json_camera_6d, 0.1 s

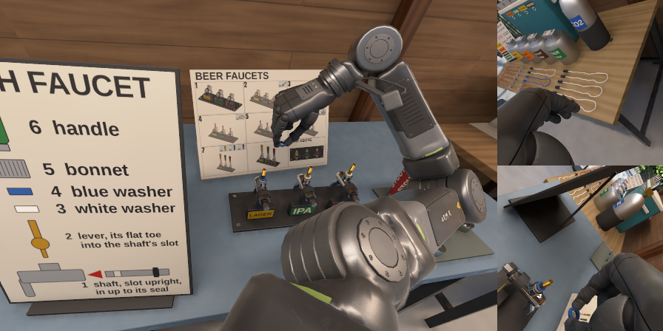R 75 -52 468, -22 62 76, -93 9 -34, 3, tips 15 34 124, 16 59 126, 6 45 63, -10 42 56, -22 41 51. L -412 229 -11, -8 74 67, 86 40 -33, 96, tips 15 12 123, 21 -106 124, 4 -106 125, -13 -107 122, -28 -104 102. Base. Head -59 39. Camera 467, 8 -74 -67
{"right": {"position": [0.075, -0.052, 0.468], "rotation": [0.283, 0.782, -0.555, -0.934, 0.095, -0.344], "gripper": 0.003, "thumb": [0.015, 0.034, 0.124], "index": [0.016, 0.059, 0.126], "middle": [0.006, 0.045, 0.063], "ring": [-0.010, 0.042, 0.056], "little": [-0.022, 0.041, 0.051]}, "left": {"position": [-0.412, 0.229, -0.011], "rotation": [0.512, -0.545, 0.665, 0.855, 0.398, -0.332], "gripper": 0.096, "thumb": [0.015, 0.012, 0.123], "index": [0.021, -0.106, 0.124], "middle": [0.004, -0.106, 0.125], "ring": [-0.013, -0.107, 0.122], "little": [-0.028, -0.104, 0.102]}, "base": [0.000, 0.000, 0.000], "head": [-1.032, 0.683]}

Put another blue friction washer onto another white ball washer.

{"right": {"position": [0.129, -0.035, 0.463], "rotation": [0.380, 0.759, -0.529, -0.895, 0.158, -0.416], "gripper": 0.000, "thumb": [0.016, 0.045, 0.120], "index": [0.018, 0.045, 0.121], "middle": [0.006, 0.045, 0.062], "ring": [-0.010, 0.042, 0.056], "little": [-0.022, 0.041, 0.051]}, "left": {"position": [-0.412, 0.229, -0.012], "rotation": [0.512, -0.544, 0.665, 0.855, 0.398, -0.332], "gripper": 0.096, "thumb": [0.015, 0.012, 0.123], "index": [0.021, -0.106, 0.124], "middle": [0.004, -0.106, 0.125], "ring": [-0.013, -0.107, 0.122], "little": [-0.028, -0.104, 0.102]}, "base": [0.000, 0.000, 0.000], "head": [-1.032, 0.683]}
